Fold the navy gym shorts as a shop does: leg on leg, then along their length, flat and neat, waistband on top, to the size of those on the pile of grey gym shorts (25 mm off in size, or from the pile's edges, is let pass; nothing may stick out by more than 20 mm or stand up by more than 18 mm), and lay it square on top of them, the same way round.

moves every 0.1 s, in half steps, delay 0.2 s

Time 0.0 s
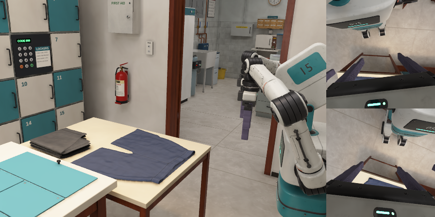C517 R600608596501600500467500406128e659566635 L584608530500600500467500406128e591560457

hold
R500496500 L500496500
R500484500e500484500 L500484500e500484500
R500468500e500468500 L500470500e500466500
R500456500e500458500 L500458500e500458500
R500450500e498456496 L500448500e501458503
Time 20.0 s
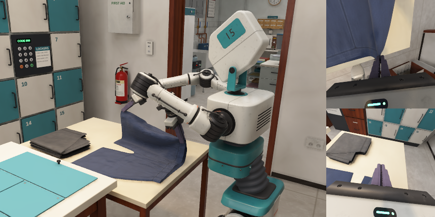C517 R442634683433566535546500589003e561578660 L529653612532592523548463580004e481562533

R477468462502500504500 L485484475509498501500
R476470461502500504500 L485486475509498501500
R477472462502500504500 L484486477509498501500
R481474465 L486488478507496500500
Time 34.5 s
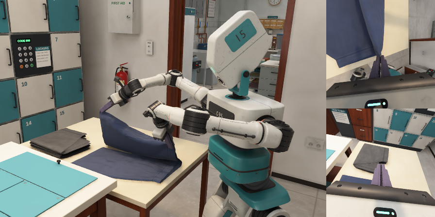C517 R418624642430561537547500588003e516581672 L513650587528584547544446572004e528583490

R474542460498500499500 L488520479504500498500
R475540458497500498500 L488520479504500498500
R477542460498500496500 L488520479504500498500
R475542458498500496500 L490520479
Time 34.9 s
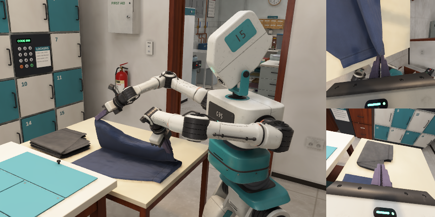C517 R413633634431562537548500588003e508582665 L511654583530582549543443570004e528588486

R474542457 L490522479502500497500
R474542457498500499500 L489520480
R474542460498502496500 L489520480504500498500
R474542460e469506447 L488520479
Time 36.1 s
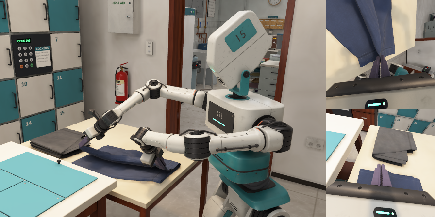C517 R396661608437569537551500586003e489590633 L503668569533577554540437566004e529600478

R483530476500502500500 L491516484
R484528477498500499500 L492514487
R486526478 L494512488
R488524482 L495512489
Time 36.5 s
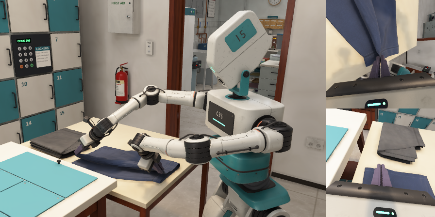C517 R392668602439569538552500585003e486596624 L501672566533577555540436565004e530603476

R488520482500500500500 L496512492
R490518486 L496510492
R492516487498500499500 L496508492
R496510492
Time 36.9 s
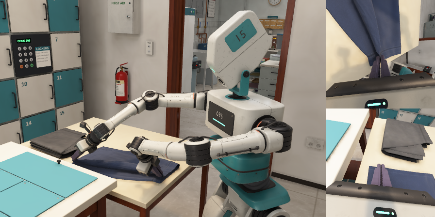C517 R390674597439570537552500585003e485600617 L500675563533577555540436565004e530605476

hold
hold
R499502502
hold
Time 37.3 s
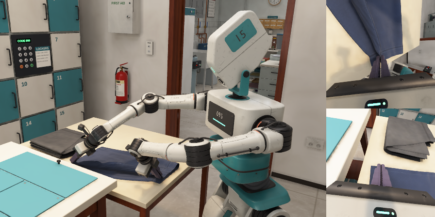C517 R389676596440571537552500585003e485602614 L499676562533577555540436565004e530606476

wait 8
R498500499 L498500499
R497500498499500497511 L498500496500500500510
R496500495 L498500496
R496498495498500499519 L498500496500500500518
R497500493498500499500 L498500496
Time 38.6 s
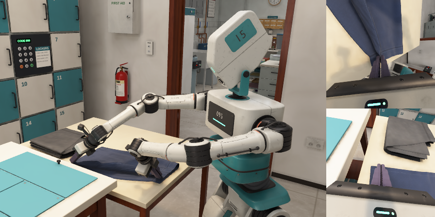C517 R388676596440571537552500585003e485602613 L499676562533577555540436565004e530606476

R496500495498500499527 L498498496501500498508
R496500495 L496498495
R496498495500500500506 L496498495500500500506
R496498495 L498496496
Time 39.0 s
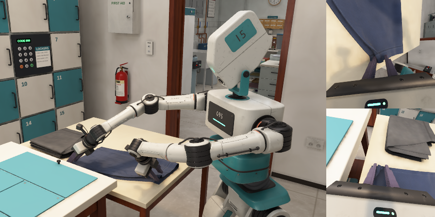C517 R388676594441572536552500585030e485603612 L498676561534577555540436565030e530606476

R496498495 L498496496
R496496492498500499500 L496494495
R496496492 L496494495
R496496492 L495494494
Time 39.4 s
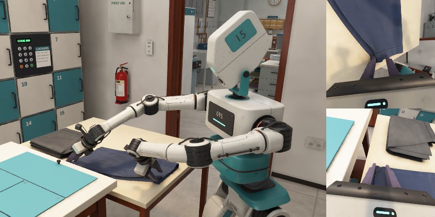C517 R387675593441573536552500585036e485603610 L498675560534577555540436565036e530605475

R494498491 L496494492
R492496487 L495494489
R490494486 L494496488
R491492484 L490496486497500501500
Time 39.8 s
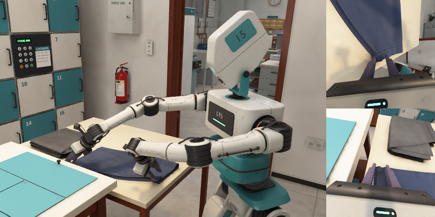C517 R386674592442573536552500585036e486604607 L497674559533577555540436565036e530605475

R491492484 L490494483
R491490484 L490492483497500501500
R493488485 L490492483499500502500
R495486489 L490492486498500503500
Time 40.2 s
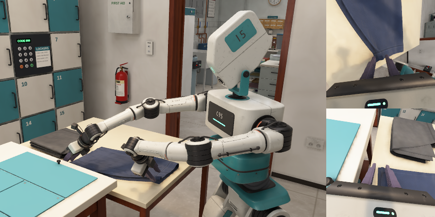C517 R384673588442573535552501585036e486606601 L495672556533577554540437566036e530604474

R499486494 L492490487496500502500
R501482498501500498500 L491486489496500502500
R504480498 L490484490495500504500
R506476495498500499500 L488480492492500504500
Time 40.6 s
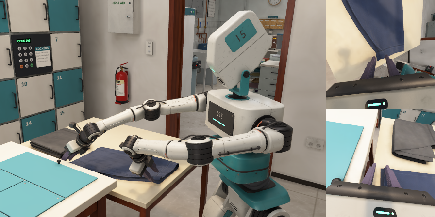C517 R383670586442573535552500585036e487606597 L493670553532579552541438567036e530602474

R507474497498500499500 L486474495492500504500
R510470500499500497500 L482470497491500506500
R514468497498500496500 L480466498488500506500
R515462496498500496500 L480462501488500506500
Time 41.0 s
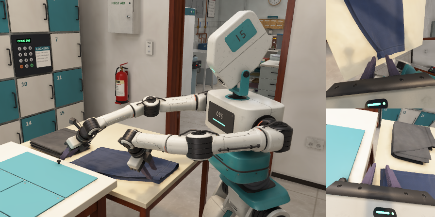C517 R384665585442574535552500585036e486602599 L490666551530582549543443570036e530598474

R517460497498500496500 L479460502487500508500
R518456498496500495500 L477456501486500510500
R521454498496500495500 L475454505484500509500
R523452499496500495500 L474450506484500509500
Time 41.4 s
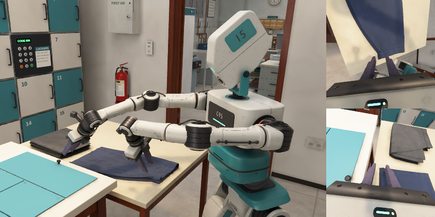C517 R387657584444576534552500585036e486595604 L486658551525588541546452575036e529590479

R524450500497500493500 L474448506483500510500
R527448504497500493500 L471446507482500512500
R527450504496502495500 L473448508483500510500
R518470503498502496500 L484468506490500508500
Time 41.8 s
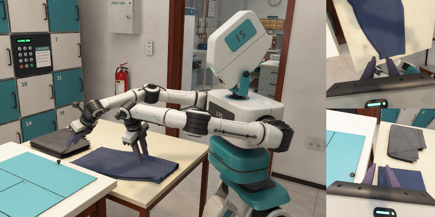C517 R392646584447579532552500585036e486588610 L480647552519594530549465580036e529582488

R506490502 L496490502
L498500499500500500500
hold
hold
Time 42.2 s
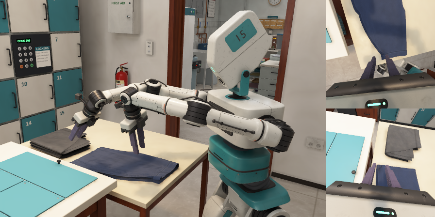C517 R396639585450581531553500585036e487584613 L476639553513597522550474582036e529577495

hold
B500500494
B500500483
B500500470
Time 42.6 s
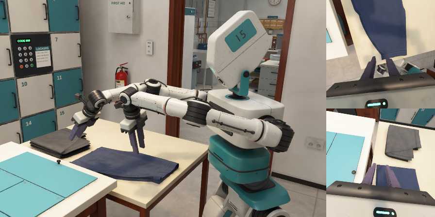C517 R396639585450581531553500585036e487584613 L476639553514597522550474582036e529577496

L501500503 B500500459
R501500503 B500500449
R501500503 L501500503 B500500440
B500500433
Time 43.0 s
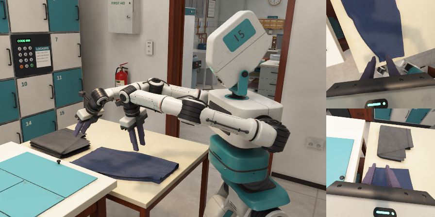C517 R399640601453581535559500580036e491584622 L476639563515597521557474578036e524577501

R501500503 B500500428
B500500425
B500500424
B500500425
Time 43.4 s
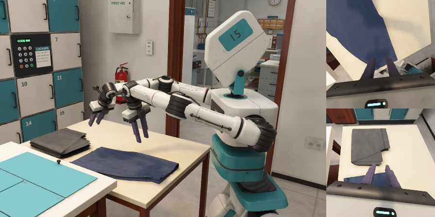C517 R411640640461581544574500567036e506584642 L479640587519597517571474565036e514577517

B500500429
B500500434
B500500441
B500500449
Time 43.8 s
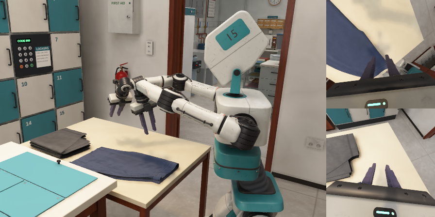C517 R434640680472581552587500548036e527584660 L488640612523597512584474547036e506577537

R499500497 B500500459
R499500497500500500500 B500500470
R497500498 L498500499 B500500483
R497500498 L498500496
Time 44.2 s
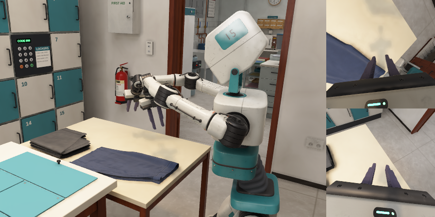C517 R455640704480581555594500534036e544584669 L498640629524597508591474533036e504577551

hold
hold
hold
hold
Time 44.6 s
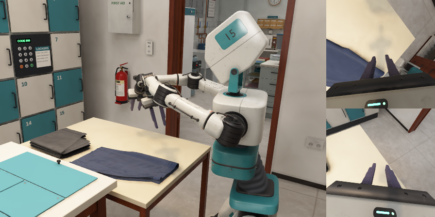C517 R459640707482581556595500531036e547584671 L500640631525597508592474530036e503577553

hold
R506500480496502502510 L484496481497488501510
R514500459493506503520 L470494462492476502520
R518498449491508503500 L463492455492470502500
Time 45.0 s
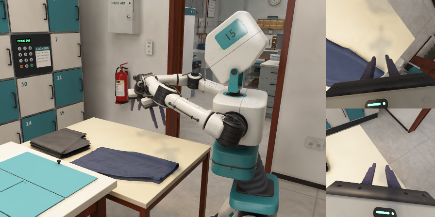C517 R459640707482581556595500531036e546584670 L500640631525597508592474530036e503577553

R516498448491508503500 L463494455492470502500
R519500448489508502500 L462494457490470500500
R520502443489508502500 L464494458490470500500
R523502443488510504500 L464496458492468502500
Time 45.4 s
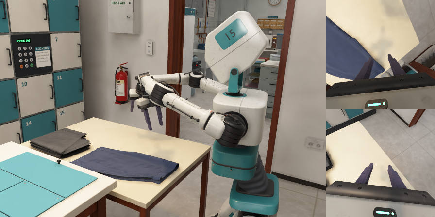C517 R462640699482583552596504527056e549582673 L493638624522597508585477547056e499574545

R521502442488510504500 L462496457492468502500
R522502440488510504500 L462494457492468502500
R523502438487510501500 L462496459492468502500
R524502437487510501500 L463496462493468503500
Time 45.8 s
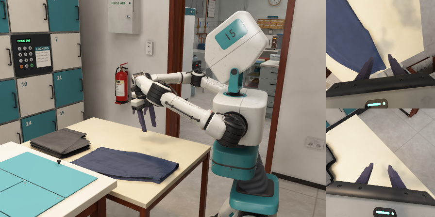C517 R467640685483587546598509519056e551581674 L484637613520598506569482570056e496572538

R526504435487512501500 L464498461492468504500
R527504436486512503500 L464498461491468503500
R527504436486512503500 L465498463492466502500
R529506437487512501500 L465498466493466503500
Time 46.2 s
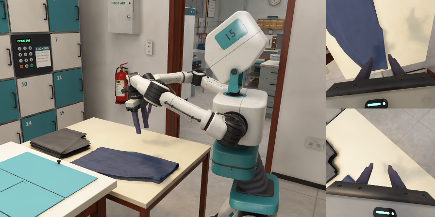C517 R472640671485591539599512510056e551580675 L476636604516599505550487586056e494570532

R527506436487512501500 L465498466493466503500
R528504435487514501500 L466500469493466503500
R530504436487514501500e496494495 L467500470495466504500
R531508438488514499500e498496496 L467500470495466504500
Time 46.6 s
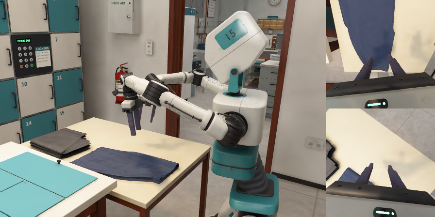C517 R478641657486594532599514500056e552580675 L468636596514599503526493596056e493568527

R531510438488514499500e496498495 L467500470495466504500
R531514438487514498500 L468502473495466504500e502492494
R529514440487512498500 L468502473496466502500
R531518441488512499500 L468504476496466502500
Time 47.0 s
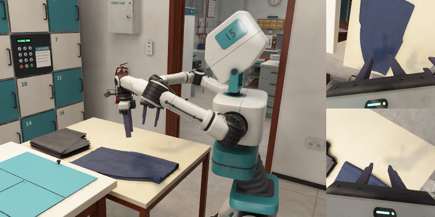C517 R485643643489596525598514488056e551579674 L461636590511599503500497600056e493567524

R530520443488514499500 L468504476495466504500
R530524443490514498500 L470506477495466504500
R530526446490514498500 L470504477496468502500
R529526447490514498500 L469506478498468503500
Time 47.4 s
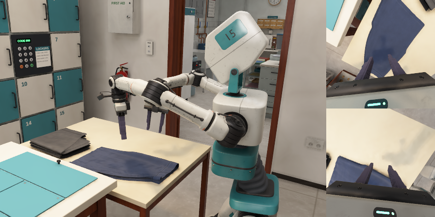C517 R492647630491598517596513476056e550581673 L454637584508600502474500597056e493567522

R527524451490514498500 L472508481498468503500
R521520463492510497500 L479506485498476503500
R513514477494506498500 L487504491498484503500
R511510484496504499500 L490502493499488502500
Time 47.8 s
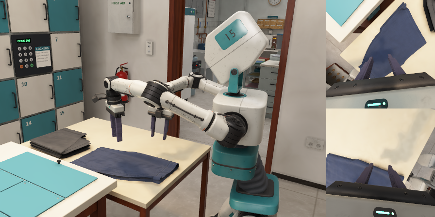C517 R498652618494599511593509465056e547584671 L447638579506600501451502587056e492568521

R514512476497502498500e499458484 L490502493499488502500
R513514475497502498500e509384460 L488504492499486502500
R515514474496508499500e514364441 L484506489499480502500
R522520469494512498500e514384427 L477508487499474502500
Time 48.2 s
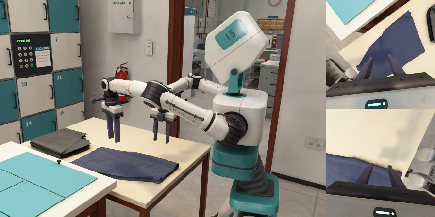C517 R501655613496600508592507462056e547581670 L445639578504600501442502581056e492568521

R525526464492512497500e508412422 L475508487498470503500e494516498
R522526464492512497500e504436427 L475510487498468503500
R522524464493512495500e501456435 L476510488499470504500
R521524466493510495500e498470443 L478510490499472504500
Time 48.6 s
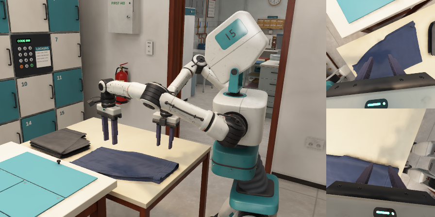C517 R505660607498600504589504455056e549556655 L440640575502600500427502569056e491570521

R515516479e500484466 L486506493499480502500
R506506492498502499500 L494502498
hold
hold
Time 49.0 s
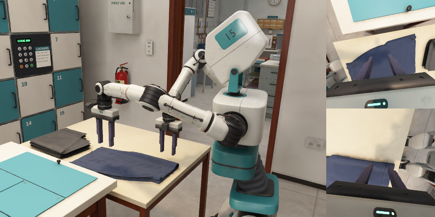C517 R509664600500600501586500448056e549549642 L436642573500600500415500553056e491572522

R505516496e496498488
R506534495e489500473
R505540496e486506471
R501540498e484512477
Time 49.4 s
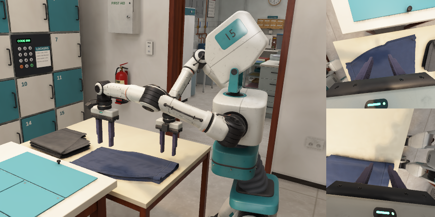C517 R510665600500600500585500448056e548549641 L436642573500600500415500552056e491572522

R501538498e484512481
R500532500e485512483
R500526500e490510486
R500522500e491508489
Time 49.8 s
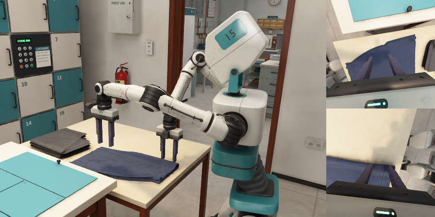C517 R511675599501600500585500448056e545551636 L436642573500600500415500553056e491572522

R500518500
R500512500
R500508500
hold
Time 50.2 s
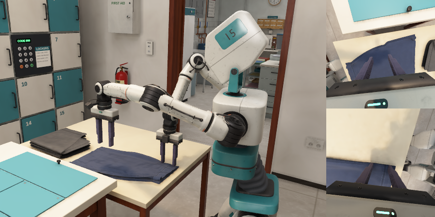C517 R511680599500600500585500448056e542553633 L436642573500600500415500553056e491572522

R500508500
hold
hold
R500494500
R499480502
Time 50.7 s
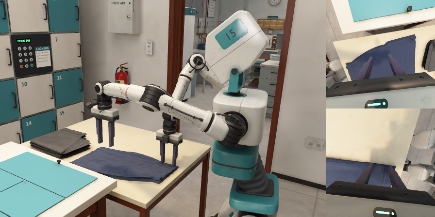C517 R511680599501600500585499448056e542554633 L436642573500600500415500553056e491572522

R496474502
R493470503
R488472506
R479474512
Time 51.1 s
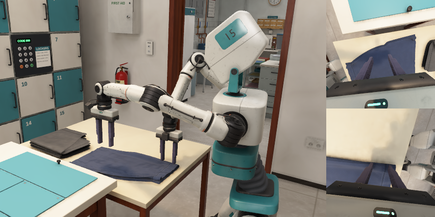C517 R510676599500600500585500448056e544552634 L436642573500600500415500553056e491572522

R465476522
R453478529
R448486532
R448492532
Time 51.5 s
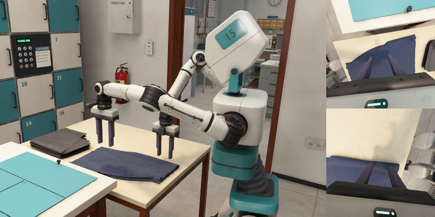C517 R504670603500600500585500448056e546551638 L436642573500600500415500553056e491572522

R451498532
R455502530
R453506529
R457508526
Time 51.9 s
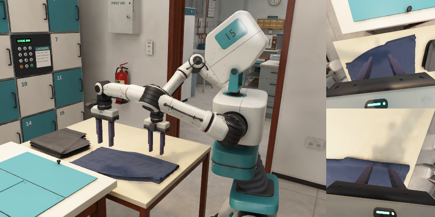C517 R493668610501600500585499448056e544555643 L436642573500600500415500553056e491572522

R474506516
hold
hold
hold
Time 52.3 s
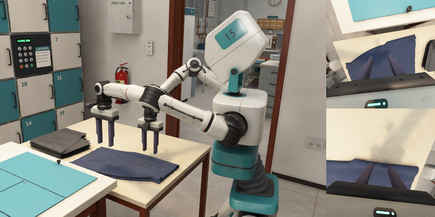C517 R486670614501600500585499448056e541561644 L436642573500600500415500553056e491572522

R500516500 L500502500
R499530502 L499504502
R499536502 L499510502
R500532500 L497514501
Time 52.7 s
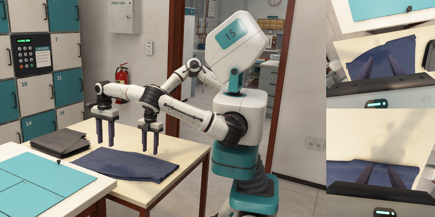C517 R486672614501600500585499448056e540561644 L436642573500600500415500553056e491572522

R501526498 L498518499
R501522498 L497520501
R502518501 L497524501
R499512502 L494528501
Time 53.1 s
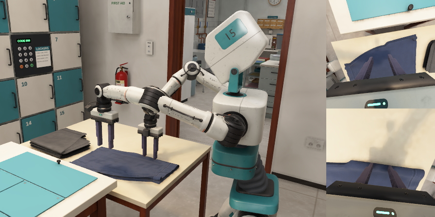C517 R486678614500600500585500448056e538565644 L435646573500600500415500553056e490573522

R502510501 L494532501
R502510501 L494534501
R502510501 L494534501
R502508501 L493536500
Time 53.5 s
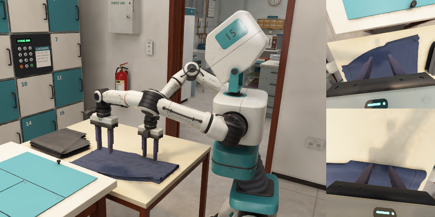C517 R486679614500600500585500448056e538566643 L434652573500600500415500553056e489576523

R502498501 L492536502e494530498
R498484503 L493538503
R488470506 L494536501
R476462510 L494532501
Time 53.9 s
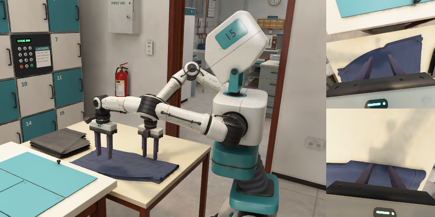C517 R486679614500600500585500448056e538565643 L433660573500600500415501553056e488582523

R461466514e499516516 L494530501
R448476522e491538523 L494528501
R439486528e484556520 L497526501
R433494529e480562508 L497522501
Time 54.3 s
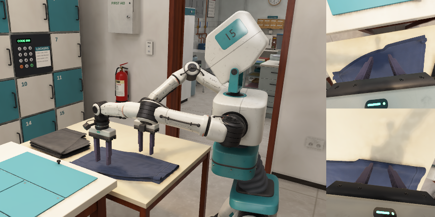C517 R479671617500600500585500448056e538566645 L432667573500600500415500552056e487587524

R440502527e480556494 L497518501
R451508522 L497516501
R465512515 L499510502
R480512508 L500506500
